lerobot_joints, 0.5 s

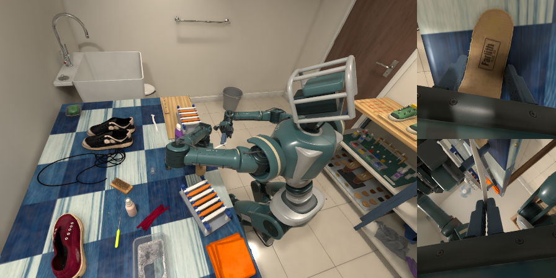R joints 63 7 -80 68 -40 75 -156, 349 143 824, -69 69 -23, -14 -45 -88, 5. L joints 97 63 -116 121 89 -85 -157, 330 295 755, -21 14 -97, 55 83 0, 61. Torso joints 267. Base. Camera -219 695 1594, 57 -45 -69, -54 -84 10
{"right_j1.pos": 63.0, "right_j2.pos": 7.4, "right_j3.pos": -80.3, "right_j4.pos": 68.5, "right_j5.pos": -39.7, "right_j6.pos": 74.6, "right_j7.pos": -156.4, "right_grip.pos": 4, "left_j1.pos": 97.4, "left_j2.pos": 62.7, "left_j3.pos": -116.1, "left_j4.pos": 120.6, "left_j5.pos": 88.8, "left_j6.pos": -85.1, "left_j7.pos": -156.6, "left_grip.pos": 55, "t1.pos": 267.1, "forward.pos": 0.0, "left.pos": 0.0, "turn_left.pos": 0.0}

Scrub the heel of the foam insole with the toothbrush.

{"right_j1.pos": 62.3, "right_j2.pos": 7.0, "right_j3.pos": -80.5, "right_j4.pos": 67.4, "right_j5.pos": -40.1, "right_j6.pos": 75.0, "right_j7.pos": -157.4, "right_grip.pos": 0, "left_j1.pos": 97.4, "left_j2.pos": 62.7, "left_j3.pos": -116.1, "left_j4.pos": 120.5, "left_j5.pos": 88.8, "left_j6.pos": -85.1, "left_j7.pos": -156.7, "left_grip.pos": 50, "t1.pos": 267.2, "forward.pos": 0.1, "left.pos": 0.0, "turn_left.pos": 0.0}
